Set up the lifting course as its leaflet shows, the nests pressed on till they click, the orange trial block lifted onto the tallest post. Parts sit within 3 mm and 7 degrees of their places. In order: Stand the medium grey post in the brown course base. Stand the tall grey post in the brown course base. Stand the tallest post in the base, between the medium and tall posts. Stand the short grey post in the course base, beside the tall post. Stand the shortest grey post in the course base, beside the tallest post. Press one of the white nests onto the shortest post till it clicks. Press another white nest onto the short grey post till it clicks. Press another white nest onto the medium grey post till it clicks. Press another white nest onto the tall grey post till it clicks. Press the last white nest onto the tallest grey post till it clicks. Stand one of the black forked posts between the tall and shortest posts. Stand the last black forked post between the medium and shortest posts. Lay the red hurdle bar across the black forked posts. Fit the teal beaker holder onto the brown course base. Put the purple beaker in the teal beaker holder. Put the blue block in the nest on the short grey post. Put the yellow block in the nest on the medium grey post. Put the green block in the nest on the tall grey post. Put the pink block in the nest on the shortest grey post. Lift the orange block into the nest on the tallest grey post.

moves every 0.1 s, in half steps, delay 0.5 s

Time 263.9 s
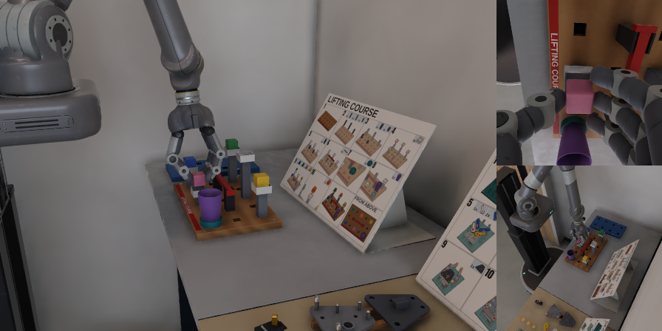C519 R464594518510599491594494533026t500474676i530520677m500524678r470520678e419435529

hold
hold
R502502500t500501500m500497499
Rm500499500
Rt500499500i500501500m500501500r500501500
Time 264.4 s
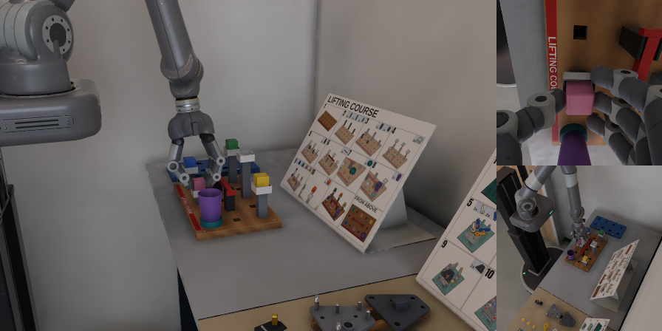C519 R464598518511599491594493533026t500475676i530520677m500524678r470520678e424437529

R500500500t500497500i500503500m500503500r500503500
Rt500496500i500504500m500504500r500504500
Rt500494500i500507500m500505500r500508500
Rt500494500i500509501m500506500r500510501
Rt500495500i500508501
R500496500r500505500
R504478502500498500500
R507456507500496500500
R520436518500494500500i500501500
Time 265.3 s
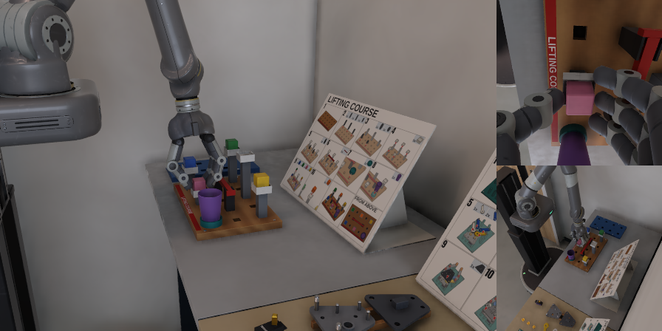C519 R464598518511599491594493533035t500470676i530524677m500528678r470524678e424437529

R537424532498490500500
R553426546498486500500
R562434555498486500500
R570444560500484500500e491508513
R575454565500482500500e508514519
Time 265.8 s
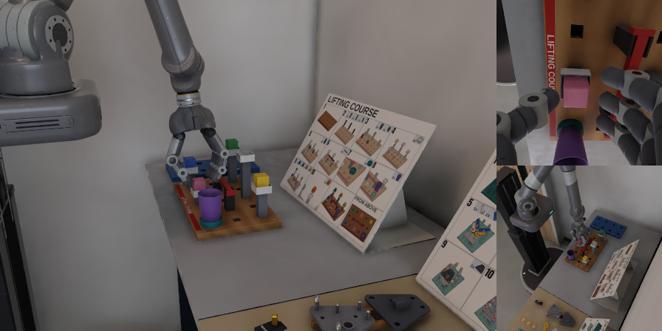C519 R465593519511599491594493535044t500466676i530532678m500533678r470532678e418434529

R577462567498482500500e524520521
R579470567498482500500e532524520
R581476569500480500500e540530522
R581484569502480500500e546534525
R581492569502480500500e552540526
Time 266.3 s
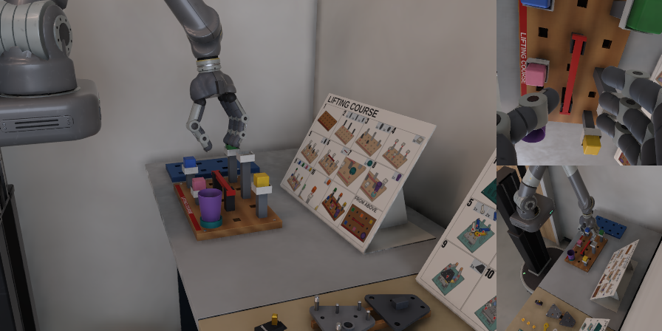C519 R480574531512599493588493546044t500465676i530532678m500533678r470533678e407431528

R583500569502480500500
R583510569502480498500
R581520569502480498500
R577532569502482498500
R573546564502482498500
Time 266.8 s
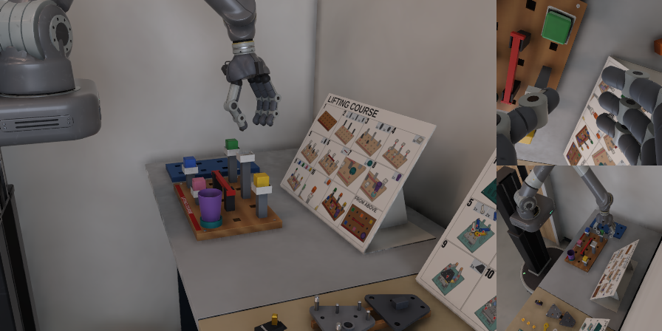C519 R501566550512599494579494561044t500465676i530532678m500533678r470533678e416439535

R564562555502484498500
R555576546502484498500e555586516
R542588537502486498500e547586513
R529594527502488498500e539578508
R517582514504490498500e528558505
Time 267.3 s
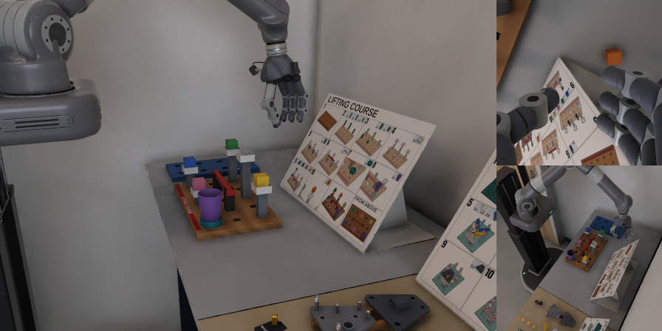C519 R524570570513599496566495575044t500465676i530532678m500533678r470533678e434455542

R508562505504494498500
R502532502
R500510500
hold
hold
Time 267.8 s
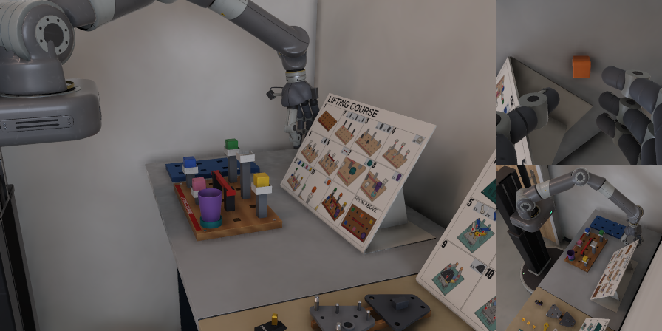C519 R537592582513599497555496583044t500465676i530532678m500533678r470533678e449479546

R500514500500498500500
R500530502500496500500
R500540500
R500540500500498500500
R498532498
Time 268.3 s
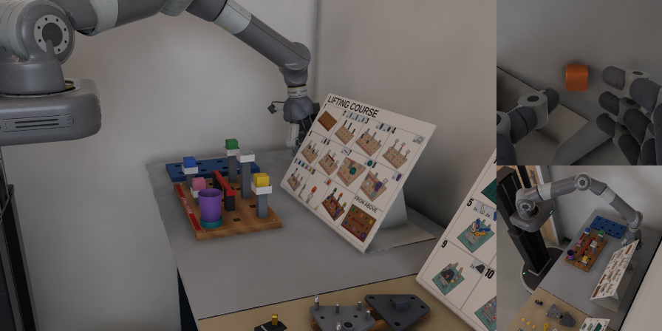C519 R538600582513599499553494585044t500465676i530532678m500533678r470533678e451484546

R500522500
hold
R500502500
hold
hold
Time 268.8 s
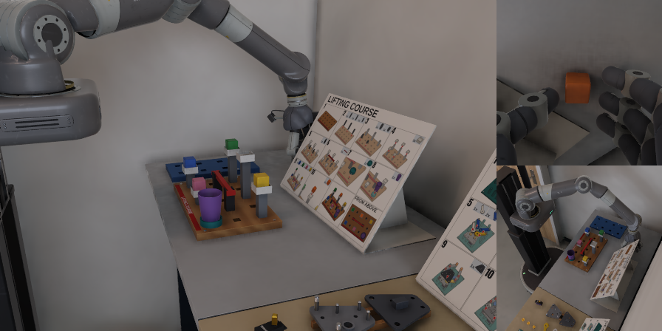C519 R538608582513599499551494586044t500465676i530532678m500533678r470533678e453489546

R500502500t500505500i500495500m500494500r500492500
R500504500r500490500
Rt500505500i500495500m500494500r500495500
Rt500505500i500495500m500494500r500496500
Rt500505500i500495500
Rt500503499i500499500m500498499
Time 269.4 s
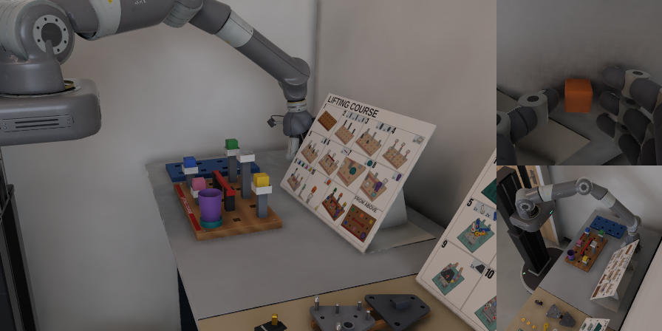C519 R538611582513599499551494586044t500465676i530532678m500533678r470533678e453491546

Rt500510497i500495499m500494498r500495499
Rt500515495i500493498m500491497r500492498
Rt500514495
Rt500511497i500495499m500489497r500495499
R498498500t500506499i500499500m500490498r500499500
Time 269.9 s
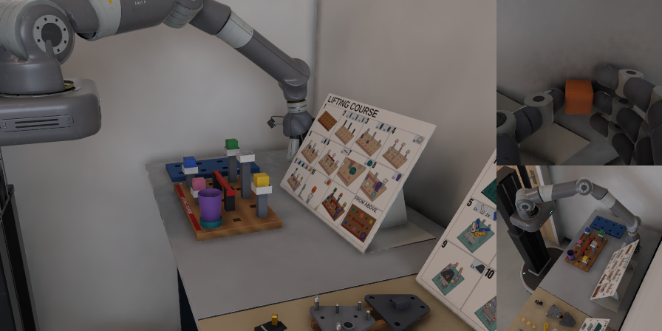C519 R538611582513599499551494586029t500472676i530525678m500524679r470524678e453492546

R494484497500498500500t500502500i500501501m500491498r500501501
R484468496500496500500t500501500i500503501m500492498r500503501
R463452490500490500500t500500499i500504501r500503501
R442444480500482500500t500500499m500494499r500503501
R427438470500476500500t500501500
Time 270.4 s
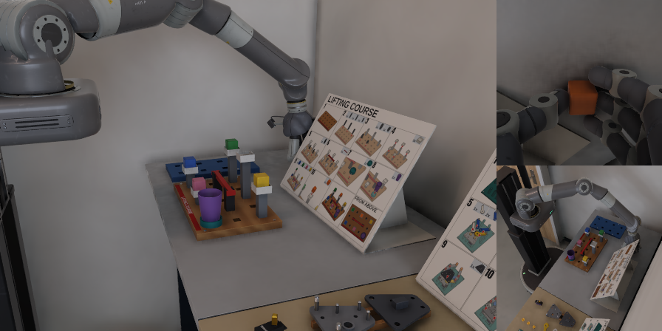C519 R538611582513599499551494586025t500478674i530518676m500526679r470516676e453492546

R422438459498472500500t500501500i500502500r500502500e448394480
R423440451498470502500t500502500i500501500m500494498r500501500e453398469
R427440446498468502500m500495498e463402456
R432440438498464502500m500495498e468404442
R435444431498462502500e473412435
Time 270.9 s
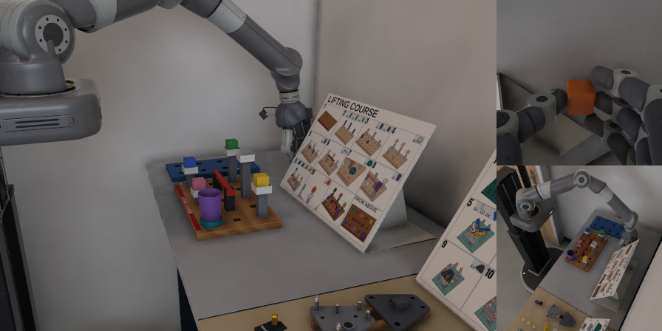C519 R531602580514599501544494590026t500475675i530521677m500525679r470518677e447477546

R442446423498464502500t500504499
R449448418498464502500r500499500
R457454411498466502500
R466460406498468502500
R474470403498472502500
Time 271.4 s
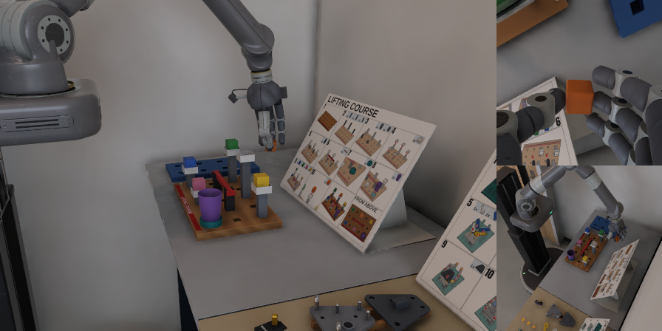C519 R510585567514599505515493599026t500474676i530522677m500524678r470520678e436448535

R482484404500476502500t500503499
R492506425500484502500m500496499r500501500
R499524454498490502500
R500520480
hold
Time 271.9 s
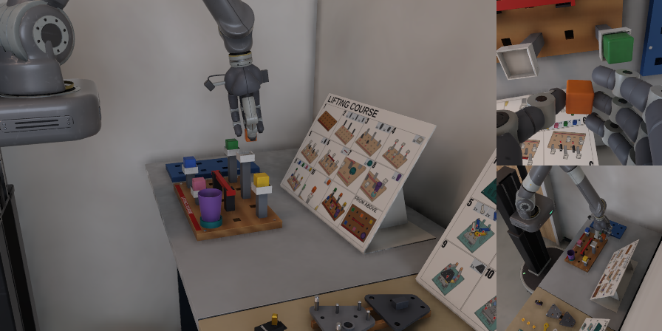C519 R497572544512599508481494598026t500474676i530522677m500524678r470519678e430428512

Rm500495499
R500500500
hold
R500508500500498502500
R500514500500498504500e511510513
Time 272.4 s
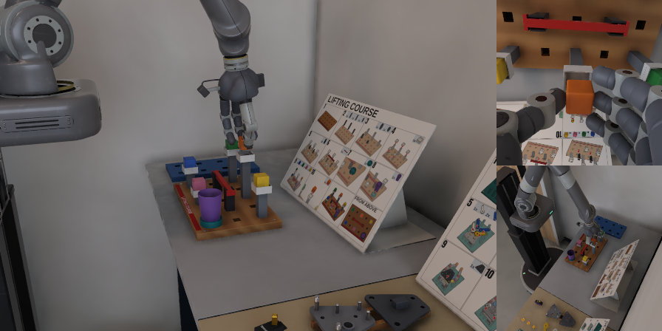C519 R494573527510599509467494594026t500474676i530522677m500524678r470520678e433424501

R500516500e510510515
R500516500e511508509
R500514498e511506505
R500512498e510506503
R500508500e506504501
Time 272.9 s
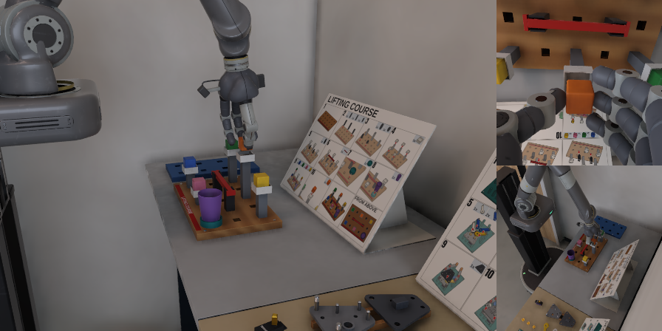C519 R494574527509599509467494594026t500474676i530522677m500524679r470520678e434424502

Rm500496499e502502500
Rm500495498
hold
Rm500495499
Rm500496499
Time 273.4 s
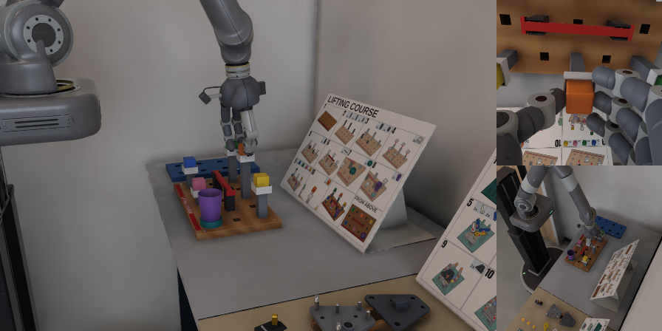C519 R494578527508599509467494594026t500474676i530522677m500524679r470520678e437427504

Rt500501500m500499500
R500502500t500499500m500501500
Rt500498500i500502500m500503500r500502500
R500500500t500496500i500504500m500503500r500504500
R500498500t500496500i500505500m500504500r500505500
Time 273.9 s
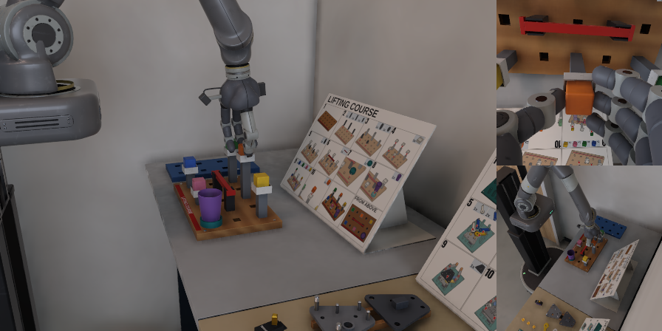C519 R494578527508599509467494594025t500475676i530522677m500523678r470520678e437427504

Rt500492500i500508500m500507500r500510500
Rt500494500r500509500
Ri500505501
R500498500
R500482500
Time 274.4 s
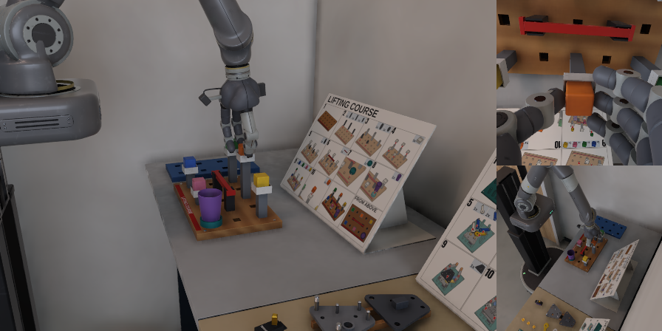C519 R494578527508599509467494594029t500473676i530524677m500525678r470522678e437427504

R500462500
R500440498
R500424498
R500428500
R500446500
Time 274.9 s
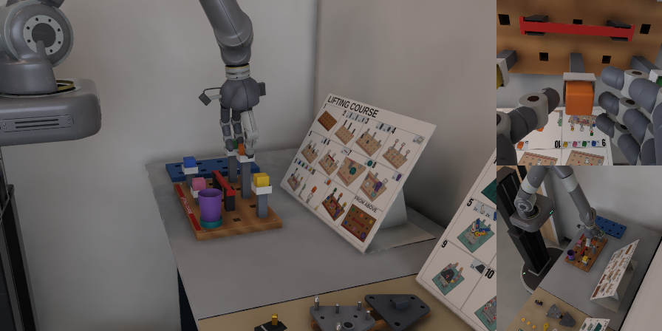C519 R494578527508599509467494594043t500466676i530532678m500532678r470532678e437427504

R500470500
R502490500
hold
hold
hold
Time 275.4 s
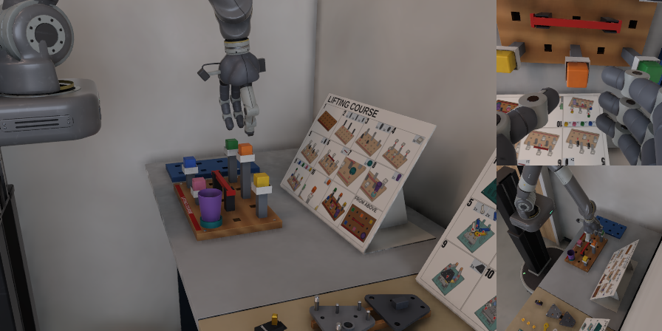C519 R494562527508599509467494594044t500465676i530532678m500532678r470532678e427420498

hold
hold
hold
hold
hold
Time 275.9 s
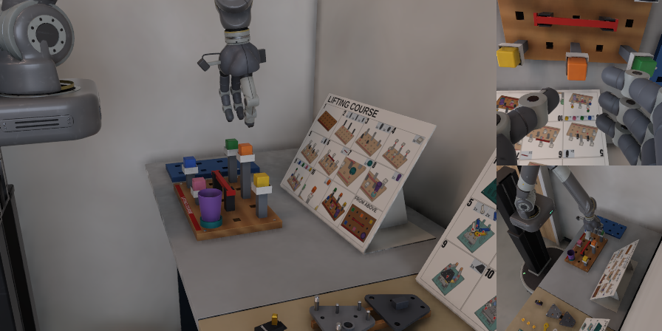C519 R494558527508599509467494594044t500465676i530532678m500532678r470532678e424418496

hold
hold
hold
hold
hold
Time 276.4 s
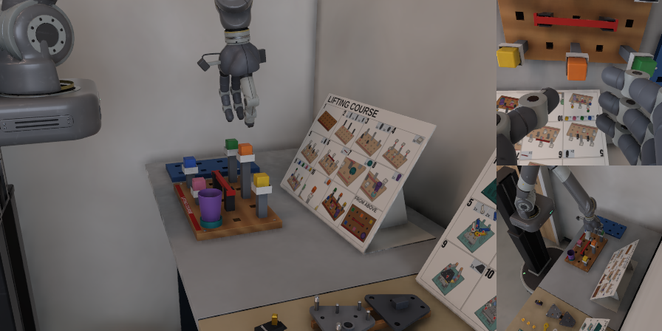C519 R494558527508599509467494594044t500465676i530532678m500532678r470532678e424418496

hold
hold
hold
hold
hold
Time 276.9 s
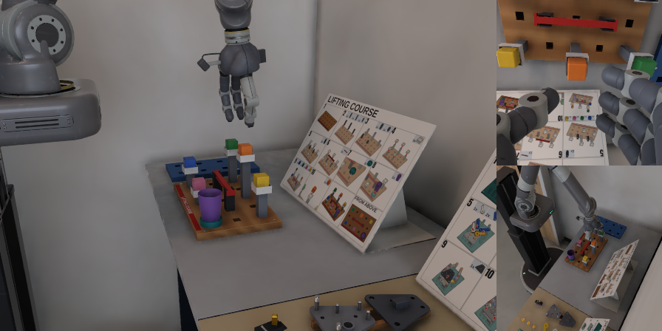C519 R494558527508599509467494594044t500465676i530532678m500532678r470532678e424418496

done
